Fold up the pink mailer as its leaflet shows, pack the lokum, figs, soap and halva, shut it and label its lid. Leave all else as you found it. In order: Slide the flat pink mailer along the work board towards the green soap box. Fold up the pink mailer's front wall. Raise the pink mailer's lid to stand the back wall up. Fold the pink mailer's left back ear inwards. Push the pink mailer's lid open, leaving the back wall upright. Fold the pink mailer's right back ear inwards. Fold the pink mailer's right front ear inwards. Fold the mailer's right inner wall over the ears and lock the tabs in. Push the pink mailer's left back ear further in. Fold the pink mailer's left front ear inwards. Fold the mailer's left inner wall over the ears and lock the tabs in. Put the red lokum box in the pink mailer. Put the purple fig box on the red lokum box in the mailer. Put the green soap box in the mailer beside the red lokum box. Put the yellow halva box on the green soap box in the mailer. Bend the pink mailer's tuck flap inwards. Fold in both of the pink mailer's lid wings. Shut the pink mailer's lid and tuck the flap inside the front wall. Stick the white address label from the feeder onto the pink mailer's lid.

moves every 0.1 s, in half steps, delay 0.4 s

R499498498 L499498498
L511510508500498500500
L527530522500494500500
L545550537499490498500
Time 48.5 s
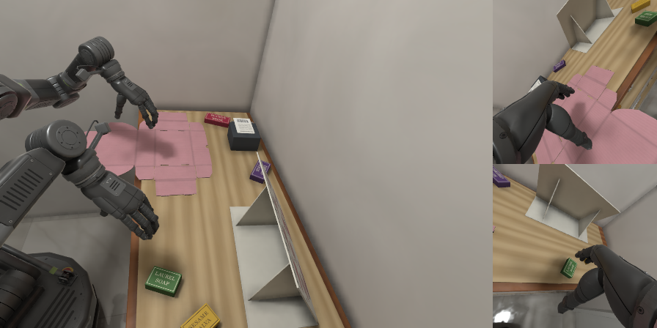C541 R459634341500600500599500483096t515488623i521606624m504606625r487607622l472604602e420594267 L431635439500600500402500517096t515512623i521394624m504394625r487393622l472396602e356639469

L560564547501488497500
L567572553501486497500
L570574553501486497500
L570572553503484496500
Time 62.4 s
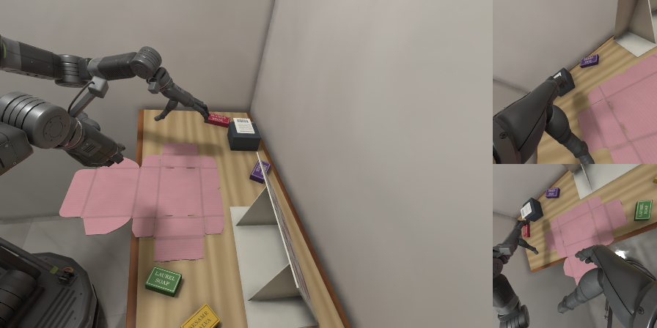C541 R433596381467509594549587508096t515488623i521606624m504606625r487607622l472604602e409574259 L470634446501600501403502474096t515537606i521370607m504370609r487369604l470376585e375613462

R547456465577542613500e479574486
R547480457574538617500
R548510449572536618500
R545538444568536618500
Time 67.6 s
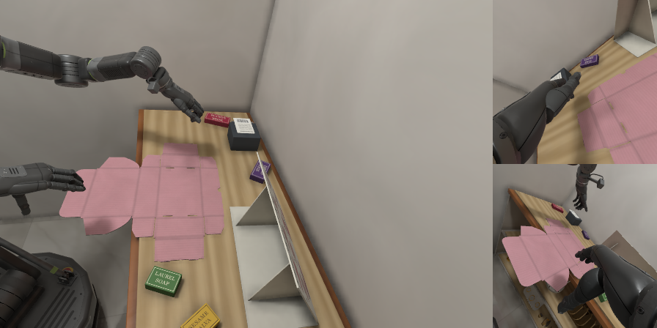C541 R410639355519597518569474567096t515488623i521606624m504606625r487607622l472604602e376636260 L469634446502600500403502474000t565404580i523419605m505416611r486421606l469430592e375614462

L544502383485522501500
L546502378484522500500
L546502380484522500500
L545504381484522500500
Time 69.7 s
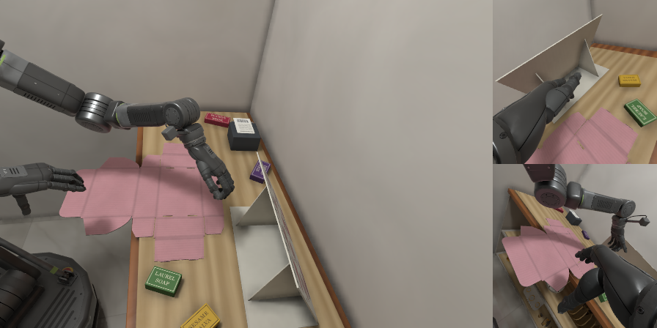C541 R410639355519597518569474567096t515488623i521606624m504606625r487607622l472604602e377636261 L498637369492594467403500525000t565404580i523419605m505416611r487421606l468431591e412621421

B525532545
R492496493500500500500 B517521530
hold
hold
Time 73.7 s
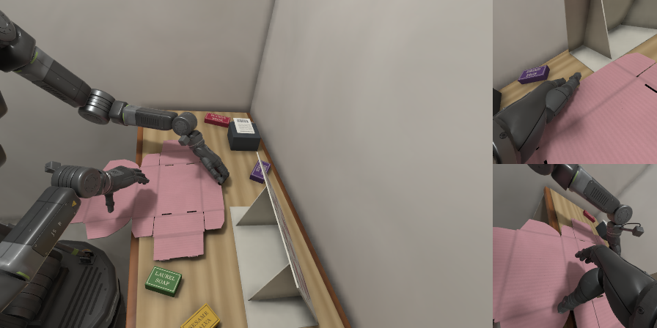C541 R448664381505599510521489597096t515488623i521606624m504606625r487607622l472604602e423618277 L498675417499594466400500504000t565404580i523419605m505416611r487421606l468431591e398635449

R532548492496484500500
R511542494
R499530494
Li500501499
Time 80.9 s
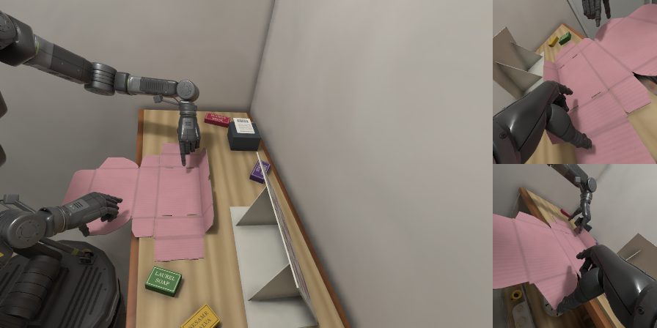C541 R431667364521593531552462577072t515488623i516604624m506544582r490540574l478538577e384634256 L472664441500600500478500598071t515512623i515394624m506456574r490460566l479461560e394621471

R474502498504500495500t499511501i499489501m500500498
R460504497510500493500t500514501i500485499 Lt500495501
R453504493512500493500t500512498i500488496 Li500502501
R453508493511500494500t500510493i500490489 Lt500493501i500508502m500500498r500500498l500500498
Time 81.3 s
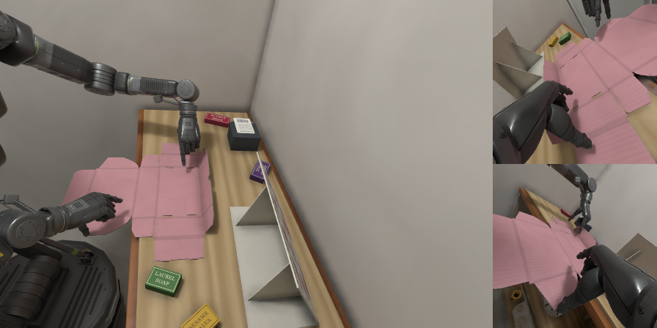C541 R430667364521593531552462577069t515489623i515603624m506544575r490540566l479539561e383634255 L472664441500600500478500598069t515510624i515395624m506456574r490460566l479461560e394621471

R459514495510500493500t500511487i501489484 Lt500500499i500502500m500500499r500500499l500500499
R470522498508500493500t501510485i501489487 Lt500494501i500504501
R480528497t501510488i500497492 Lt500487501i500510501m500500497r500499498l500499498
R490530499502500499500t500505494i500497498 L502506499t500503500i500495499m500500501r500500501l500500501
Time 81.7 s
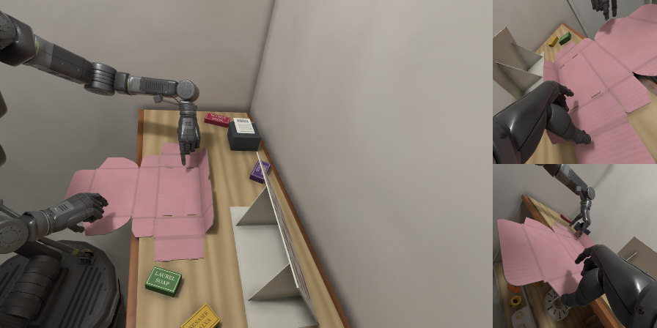C541 R422668363525589538550454574044t515505622i515586621m506543574r490540566l479539560e371635253 L472664441500600500478500598060t515504625i515402626m506456574r490460566l479461560e394621471

R497532499 L500516500t500501500i500495499m500500501r500500501l500500501
R500532500t500501499i500499500 L500526500t500497500i500498500m500500499r500500499l501500499
R502528499t501505499i501497499m500500499r500500499l500501498 L500530500t500485501i500512502m500500497r500500497
R501520497t501502500i500499500m500501500r500499500l500500499 L500532500t500484501i500515502
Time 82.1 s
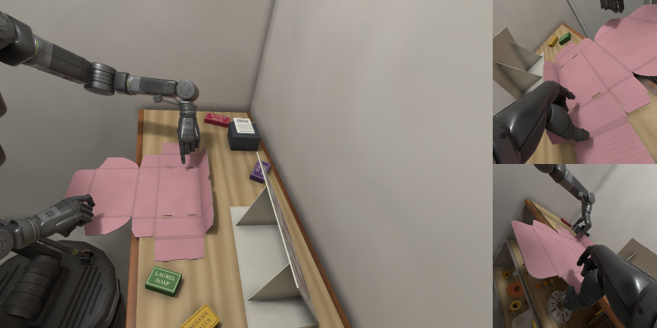C541 R417674363528587541548450572027t516518607i516576608m506543574r490540566l479539560e363636254 L472665441500600500478500597050t515498626i515409628m506457573r490460565l478461559e395621470

Rt500502500i500497500m500500499r500500499l500500499 L500532500500498500500t500491500i500509501m500500497r500500497l500500498
Rt500499500i500500501m500500501r500500501l500500501 L500530500t500517498i500486497m500500502r500500502l500500502
L498530501t500520498i500482496m500501503r500500502l500500502
R506500506i500501500 L496536502t499524497i499479495m500500505r500499503
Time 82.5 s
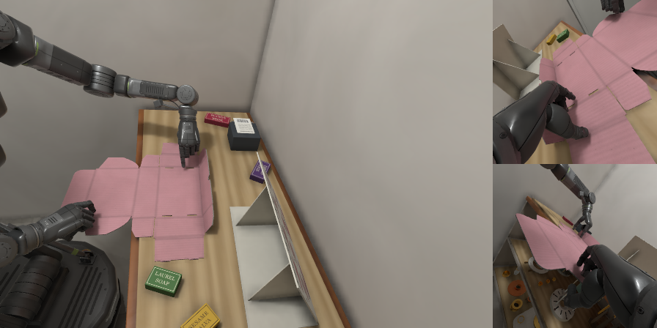C541 R417679363528587541548450572023t516521606i517574607m506544574r490540565l479539559e361638255 L472671441500600500478500598036t515488626i515416629m506457571r490460563l479460557e394622469

R515500515 Lt500518496i500481495r500500502l500500501
R520498521 Lt500516496i500497499
R522498524 Lt500515496i500503501
R520498525
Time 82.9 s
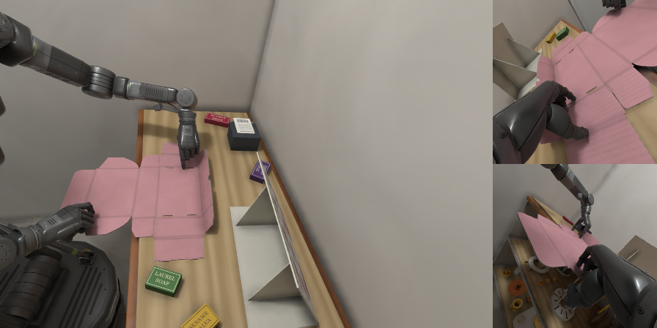C541 R417679363528587541548450572024t516520606i517574608m506544575r490540566l478539560e361638256 L472672440501600500477500597053t515498626i515403626m506457573r490460565l479460559e395623468

R520498524 Lt499514497i499505502
R514480517 Lt499514497i500506502
R510450510498504501500
R514420504496508505500e529496498 Lt500503499i501511503
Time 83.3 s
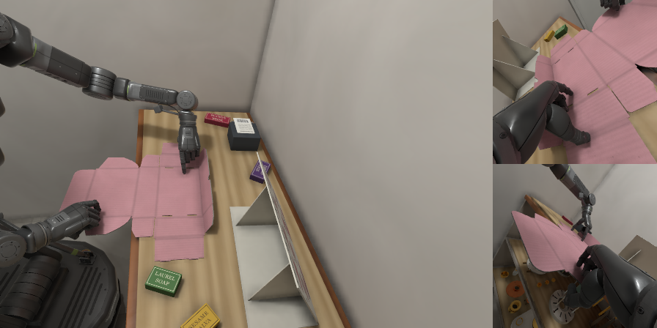C541 R421679367528587541548450572024t516520606i517574608m506544575r490540566l478539560e365640259 L473673440501600502477499597060t516503624i515398624m506457575r490460566l479460559e395623468

R524400503494512506500e545500508 Lt500492502m500500499
R538392507492516507500e559506525 Lt500484504i501515504m500500497r500500498l500500498
R549394510490518507500 Lt500478504i501520504r500500497
R564400513490518507500 Li501520504m500500497l501500497
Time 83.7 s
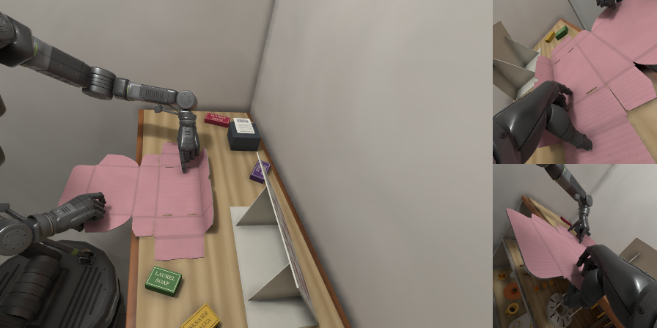C541 R423670369528588539551452571024t517520606i517574608m506544575r490540566l478539560e369640260 L473674441501600500477501597073t515514622i514396624m506457575r490460566l479460559e394624468

R574410515489518508500 Lt501476504i501523504m500500497r500500497
R585422515490518510500 Lt501475503i502524503m500500497r500500497l501499498
R595432517490518510500 Lt501477503i502522503m500500497l500500498
R603444519491520509500t499501499 Lm500500497r500500497l500500498
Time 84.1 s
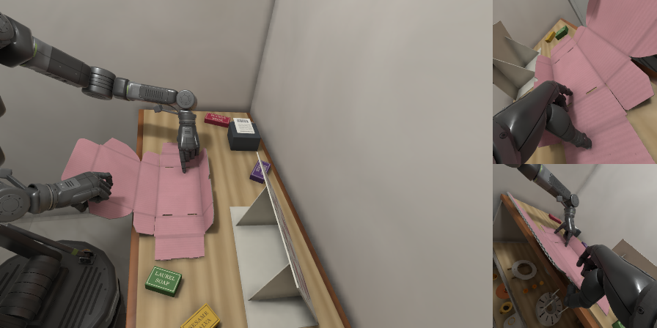C541 R432649371528591531561458567025t517519607i517574608m506544575r490540566l478539560e384642268 L472673441501600500477500597068t515510623i514397625m506456572r491460563l479460557e394623468

R609456521491520509500 Lt500481503i501517503m500500497l500500498
R613472521492520511500 Lt500483502i501515502m500500497r499500497l500499498
R615484520492518511500e566456555 Lt500485502i501513502m500500497r499499498l500499498
R612498519494518510500e556458549 Lt500484502i501514502l500499498
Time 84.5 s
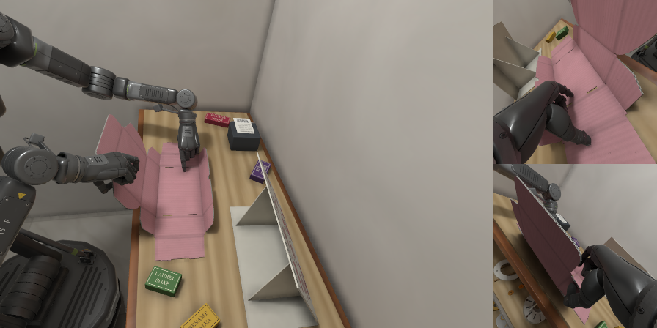C541 R453634374525595520574468559025t517519607i517574608m506544575r490540566l478539560e404639283 L473673441501600500477501597062t515506624i514402626m506456567r491460560l479460554e394623468

R610508518493518508500 Lm500499498r500499499
R588516516495514507500 L496528500t500485502i501513502r500499499l500499499
R567516511497510504500 Lt500487502i501512502m500499499
R540512506498506501500 Li501511502r500499499
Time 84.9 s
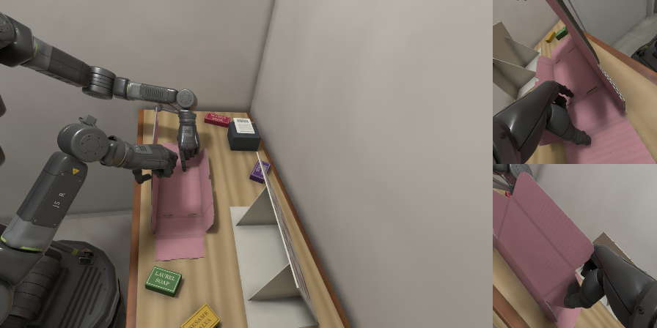C541 R473631377520597513582476552024t517519606i517574608m506544575r490540566l478539560e418630296 L473673441501600500477500597062t515506624i514402626m506456564r490459558l479459552e394623468

R519504501 Lt500488502r500499499
R490496499501498497500 Li501510502
R459488492502494495500 Lt500489502r500499499
R430484488503488494500e477520458
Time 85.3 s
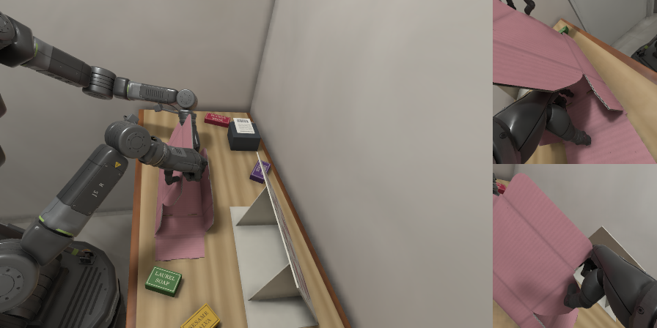C541 R487634379516598509587482545024t517519606i517574608m506544575r490540566l478539560e422626302 L473673441501600500477501597063t515506624i514402626m506455563r490458556l478458551e394623468

R407486484504484491500e473520442
R397496483506482490500e462526438 Lt500487502i501511502
R392510481505482493500t500500501
R396522483505482493500
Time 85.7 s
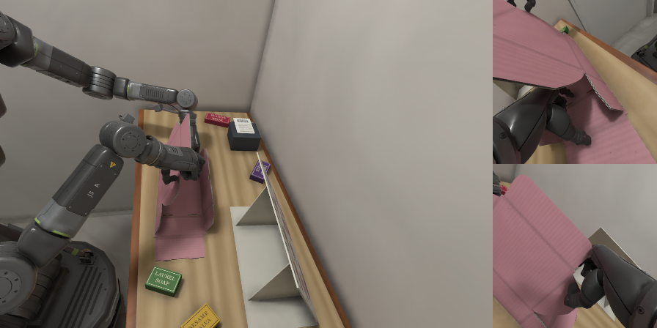C541 R477631377520597512584477550024t516520606i517574608m506544575r490540566l478539560e420628298 L473673441501600500477501597063t515507624i515402626m506455563r490457556l478458551e394623468

R406530485503482494500i499501500
R424532489503486496500 L496516500
R446532493502490499500 L496498502
R470524498500494500500 L494484510498486505500
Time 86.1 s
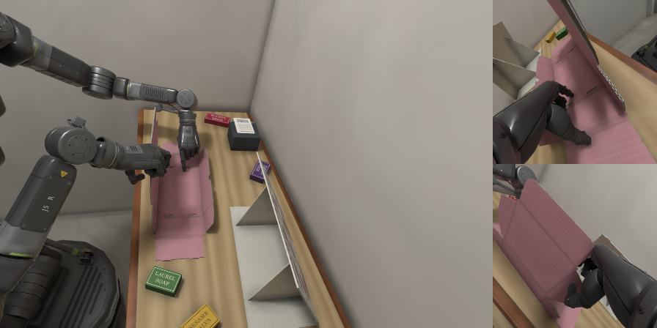C541 R456632374526595520575467558024t516520607i517574608m506544575r490540566l478539560e410634286 L473673441501600500477501597063t515507624i514402626m506455563r490457556l478458551e394623468

L491476525497464506500
Ri500499500 L488478533495448507500t500499500i500501500
L484488538493440508500t500510498i500489498m500501511r500502510l501503509
L485494535492440507500
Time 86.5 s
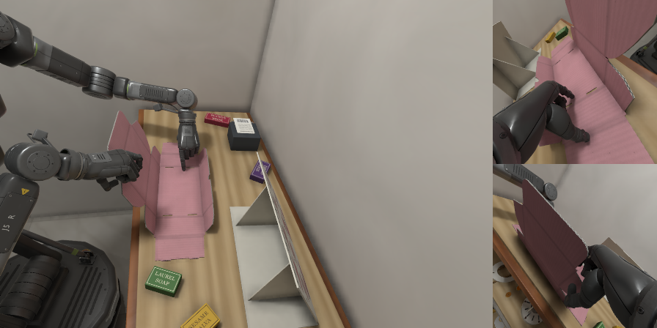C541 R446637373526594523571465562024t516520607i516575608m506544575r490540566l478539560e401639279 L472672442499600500474500596048t515496626i515411627m506455563r490457556l478458551e393623469

L491496521496462505500
L497498506498486501500r500500502l500500502
Lm500500501r500500501
L501500497500500500500t500501500
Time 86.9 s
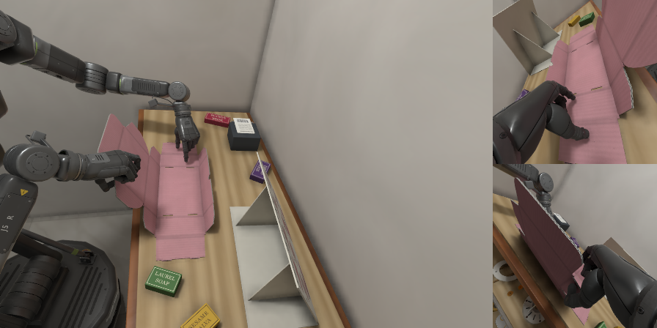C541 R446637373526594523570465562024t516520607i516574608m506544575r490540566l478539560e401639279 L469669450495600493435502576058t515503625i515403626m506456572r490460564l479461559e382623475

hold
L499498498
R499498498 L497498504500494500500
L493498513497476504500
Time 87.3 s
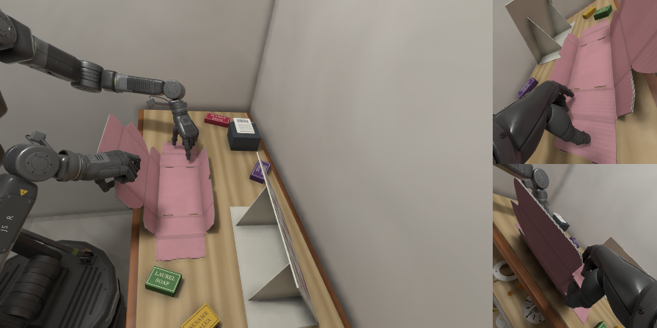C541 R446637373526594523570465562024t516520607i516574608m506544575r490540566l478539560e401639279 L469669451495600492433502574060t515505624i515402626m506456574r490459566l479461560e381623476

L488498525494458506500
R498498496 L486498533492446507500
L487504534493446508500
L488518525497460506500
L493530513497476504500
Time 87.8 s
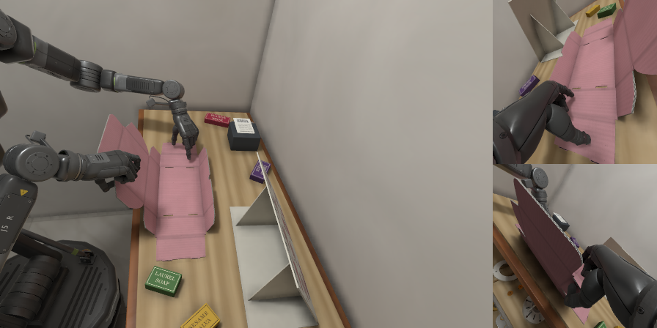C541 R446637373526594523570465562024t516520607i516574608m506544575r490540566l478539560e401639279 L468669453494599489422502563061t515505624i515402626m506456574r490459566l479461560e377623477

L497534504
L500528500
R502500499
L495526498t499497501
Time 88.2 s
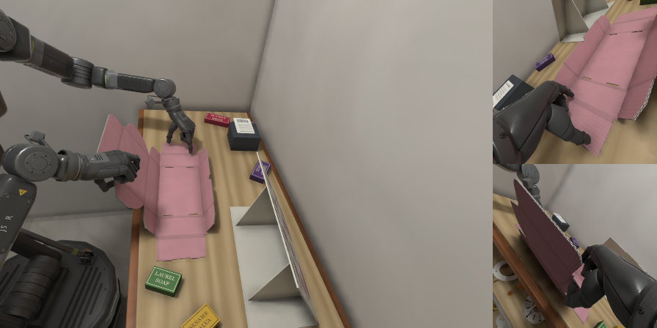C541 R446637373526594523570465562024t516520607i516574608m506544575r490540566l478539560e401639279 L465673459494598484407500537061t515505624i515402626m506456574r490459566l479461560e370624478

Lt498496501i499499500
Li499499499
Lt498496501
Rt500500499 Lt498495501
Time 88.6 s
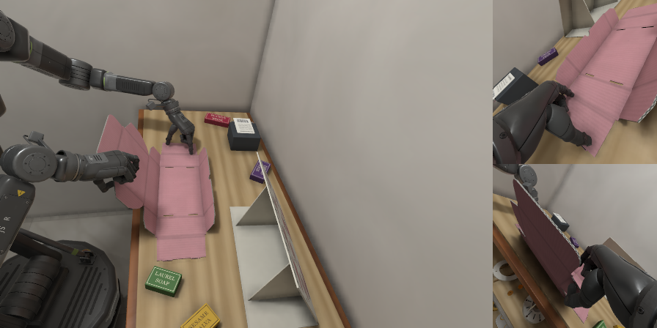C541 R445637372526594523570465562024t516520607i516574608m506544575r490540566l478539560e401638279 L466673459494599484406500535063t516507624i516402626m506456574r490459566l479461560e371624478

R505500502 L495526498500500500500
R506500503 Lt497494501
R506500503t501500500 Lt497494500i498500500
Li498501500
hold
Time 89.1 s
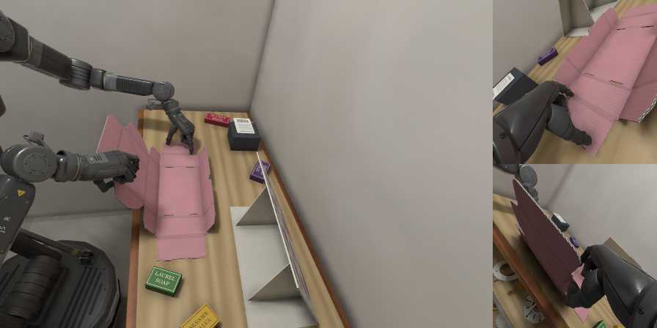C541 R446637372526594523570465562024t516520606i516574608m506544575r490540566l478539560e401639279 L466673459494599484406500535063t516507624i515401625m506456574r490459566l479461560e371624478

Lt498493501
Rt499500500
R522492504498502501500 Lt498492502i499502501
R554482507496506505500
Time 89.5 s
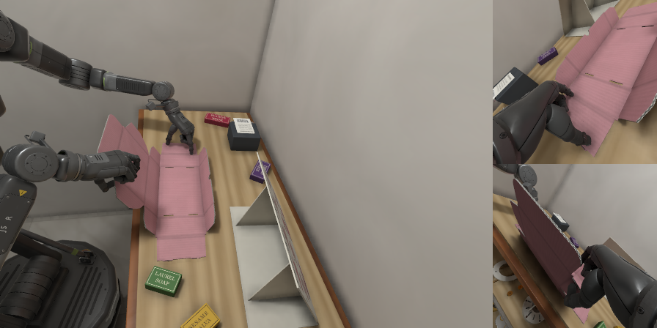C541 R446637373526594523570465562024t517519606i516574608m506544575r490540566l478539560e401638279 L466673459494599484406500535063t515507623i515400625m506456574r490459566l479461560e371624478

R587474514493512508500 Lt498492502
R611472520491516509500 Lt498492501
R626480523492518511500 Lt498491501i499502500
R629494524492520511500 Li499502500
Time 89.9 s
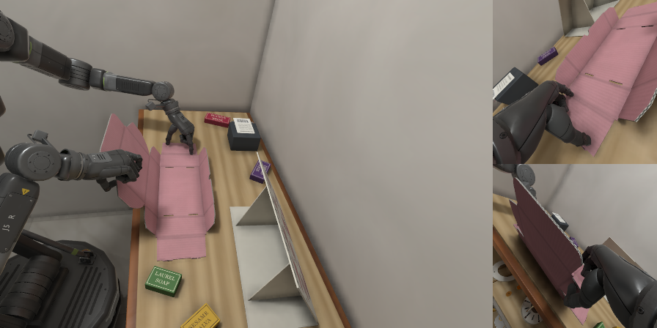C541 R450635373525594521572467561024t517519606i516574608m506544575r490540566l478539560e405637282 L466673459494599485406500535063t515506624i515401625m506456574r490459566l479461560e371624478

R627514525492520511500
R624530524493520508500 Lt497490502
R619548522495514507500t500501500 Li499503501
R612564522497508504500 Lt497489502
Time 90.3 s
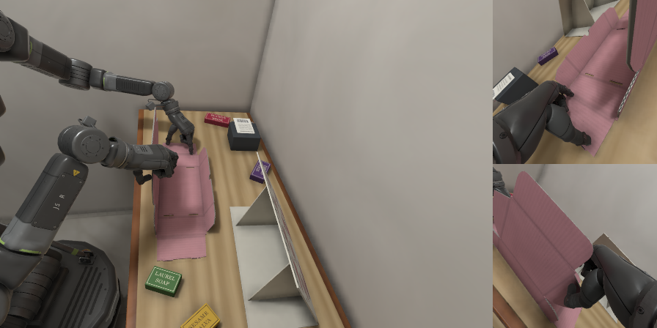C541 R477632377519597512583478552025t517519607i516574608m506544575r490540566l478539560e419629294 L466673459494599484406500535063t515507624i515401625m506456574r490459566l479461560e370624478

R597572520
R580574518 Li499503500
R559566512t499501499e511482524 Lt497489501
R541554508e513480511 Lt497488501
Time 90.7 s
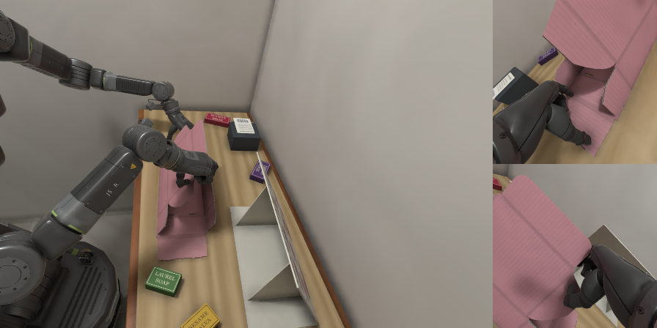C541 R501642381514599507588484545025t517519607i516574608m506544575r490540566l478539560e426622307 L466673459494599484406500535062t515506624i515401626m506456574r490459566l479461560e370624478

R525534505e509486504 Li499504501
R513516502t500501500e503494501
R495490498
R474462494 Lt496487502i499505501
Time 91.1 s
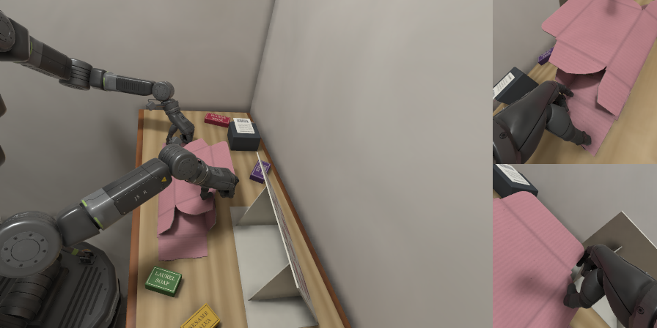C541 R511653384514599507588484545024t517520606i516574608m506544575r490540566l478539560e429617313 L466673459494599484406500535063t516506624i515400625m506456574r490459566l479461560e370624478

R449440489
R430428483
R413428481500498500500t500499501 Lt496486502
R401436481501494497500
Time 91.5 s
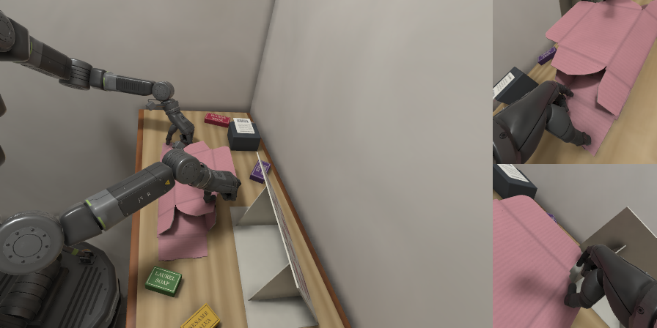C541 R508649383515599508588483545023t516521606i516574608m506544575r490540566l478539560e429617311 L466673459494599484406500535063t516507624i515401625m506456574r490459566l479461560e370624478

R392452481502488495500e478524442 Li500505501
R386466482503482494500e471526438
R380486483503480494500e457542446 Li500506501
R378502480503480494500e445548448 Lt496485502
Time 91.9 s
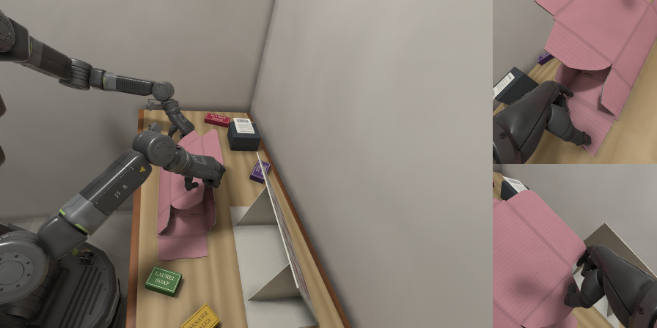C541 R490635379518598510586479546025t516520607i516575608m506544575r490540566l478539560e426621300 L466673459494599484406500535063t515506624i515401625m506456574r490459566l479461560e370624478

R382514470505480493500
R391526461505480493500i500498500
R415538439508490498500
R447544415514506506500 L497526499
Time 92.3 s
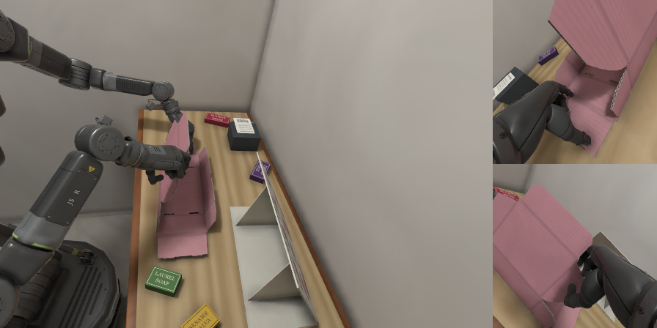C541 R469631375523596516580472554025t516520607i516575608m506544575r490540566l478539560e417629289 L466673459494599484406500535063t515507624i515401625m506456574r490459566l479461560e370624478

R477542410516518509500i500501500 Lt496486501
R491534425515518510500 Li500507501
R501520456511512508500
R504508482 Li500507502
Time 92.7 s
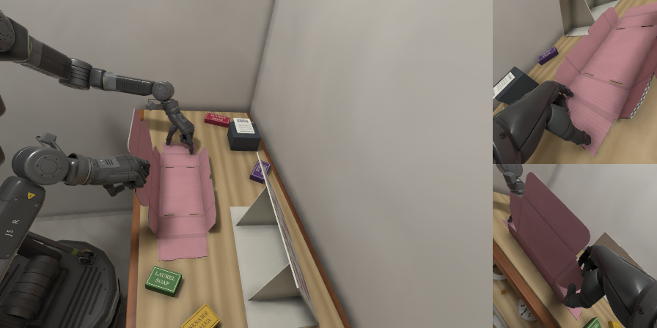C541 R451637363524594524576466556024t517519607i516573608m506544575r490540566l478539560e400635271 L466673459494599484406499535062t515506624i515401625m506456574r490459566l479461560e371624478

Lt496485502
Li500507502
hold
Li500507501
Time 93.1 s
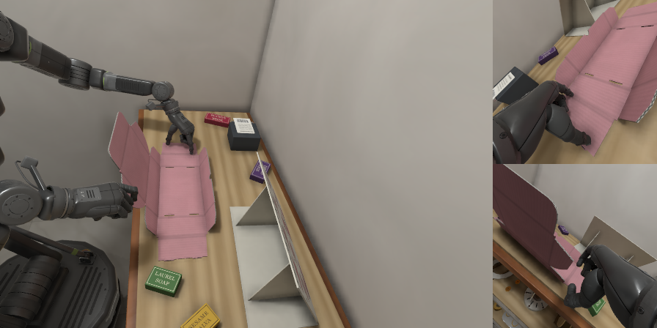C541 R449642352522593530582466546024t516520607i516574608m506544575r490540566l478539560e389635260 L466673459494599484406500534062t515506624i515401625m506456574r490459566l479461560e371624478

hold
Re492512511
Re474532532 Lt495484502
Re457548551
R504500503e451550561
Re450546568
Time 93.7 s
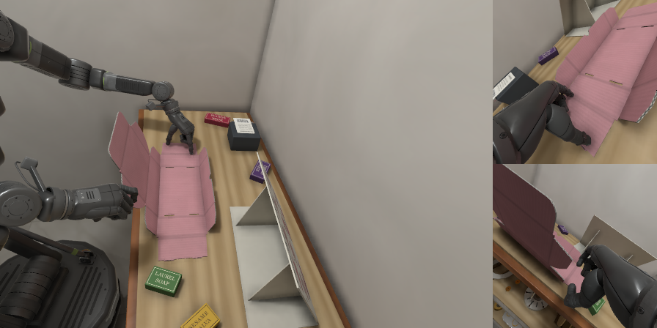C541 R449642352522593529582466546024t516520607i516574608m506544575r490540566l478539560e388636261 L466673459494599484406500534062t515507624i515402625m506456574r490459566l479461560e371624478

Re450542572
Re453536573
hold
Re486508521
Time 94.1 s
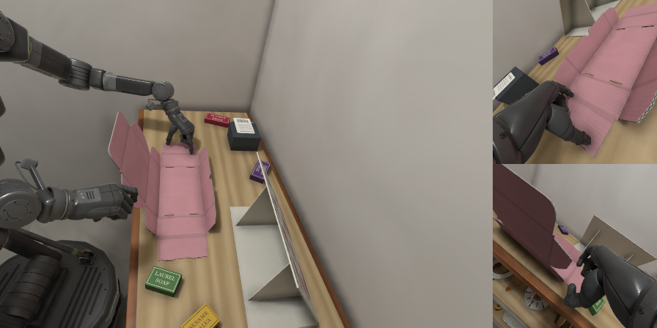C541 R449642353522593530582466546024t516520607i516574608m506544575r490540566l478539560e379645273 L466673459494599484406500534062t515506624i515401625m506456574r490459566l479461560e371624478

hold
hold
Rt500499500i500501500 Li500508501
Rt499493503i499506503
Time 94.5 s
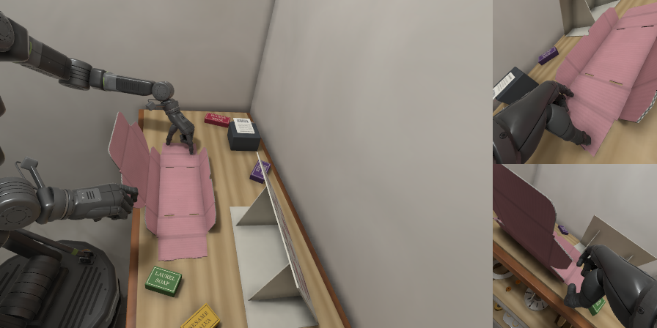C541 R449642353522593530582466546024t516520607i516574608m506544575r490540566l478539560e373650282 L466673459494599484406500534062t515506624i515401625m506456574r490459566l479461560e371624478

Rt499489510i499512511 Lt495484501
Rt499487515i499515517
Rt499484514i500517513 Li500508502
Rt500482508i500515506
Rt502483501i500511500 Lt495483502
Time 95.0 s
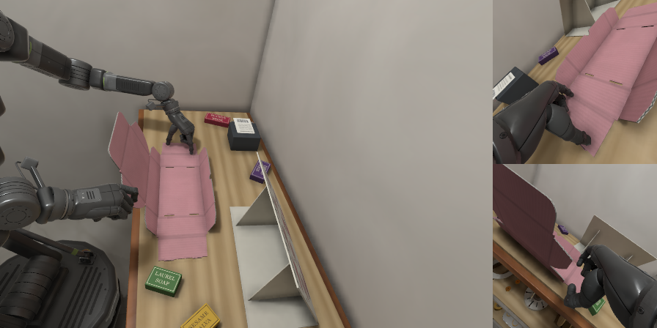C541 R449642353522593529582466546030t516516608i516578610m506544575r490540566l478539560e373650283 L466673459494599484406500534062t515506624i515401625m506456574r490459566l479461560e371624478

Rt500490499i500508499
Rt499495499
hold
hold
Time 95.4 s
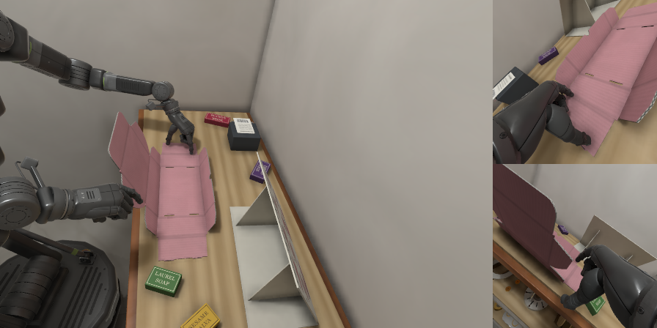C541 R449642353522593529582466546065t516493624i515602625m506544575r490540566l478539560e373650283 L466673459494599484406500534062t515506624i515401625m506456574r490459566l479461560e371624478

hold
hold
Lt494483502
hold
